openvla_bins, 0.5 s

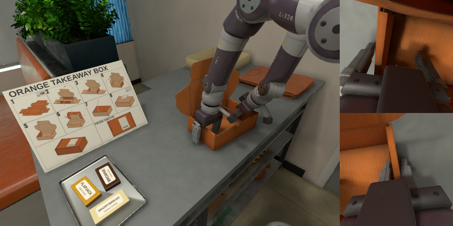R 307 0 809, -13 37 92, 83 -47 31, 22. L 142 85 719, -1 81 59, 83 -32 46, 94. Base. Camera 498, -7 -83 -56

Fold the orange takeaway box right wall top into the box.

127 126 128 129 128 127 115 127 119 122 129 129 127 255 128 128 128
